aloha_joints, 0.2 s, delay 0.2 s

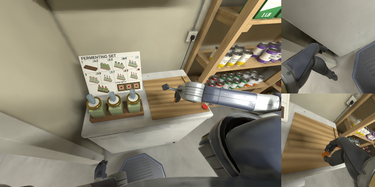R joints 80 89 -104 131 42 -80 93, 383 -317 994, 1 -1 -100, 83 -56 1, 13, tips 15 34 124, 24 62 125, 6 61 125, -10 43 56, -22 42 51. L joints 87 -21 6 51 57 -49 -139, 171 236 521, 0 0 -100, -100 1 0, 96, tips 15 12 123, 21 -106 124, 4 -106 125, -13 -107 122, -28 -104 102. Torso joints 629. Base. Head -14 52. Camera 105 -20 1484, 60 -15 -78, -25 -97 0
[1.513, -0.367, 0.113, 0.894, 0.989, -0.863, -2.423, 1.00, 0.015, 0.012, 0.123, 0.021, -0.106, 0.124, 0.004, -0.106, 0.125, -0.013, -0.107, 0.122, -0.028, -0.104, 0.102, 1.400, 1.553, -1.818, 2.290, 0.725, -1.395, 1.619, 0.14, 0.015, 0.034, 0.124, 0.024, 0.062, 0.125, 0.006, 0.061, 0.125, -0.010, 0.043, 0.056, -0.022, 0.042, 0.051, 0.629, 0.000, 0.000, 0.000, -0.250, 0.901]

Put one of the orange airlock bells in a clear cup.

[1.511, -0.363, 0.115, 0.885, 0.993, -0.861, -2.428, 1.00, 0.015, 0.012, 0.123, 0.021, -0.106, 0.124, 0.004, -0.106, 0.125, -0.013, -0.107, 0.122, -0.028, -0.104, 0.102, 1.033, 1.601, -1.619, 2.283, 0.922, -1.629, 1.743, 0.00, 0.016, 0.042, 0.121, 0.023, 0.058, 0.123, 0.006, 0.057, 0.123, -0.010, 0.043, 0.056, -0.022, 0.042, 0.051, 0.630, 0.000, 0.000, 0.000, -0.248, 0.900]
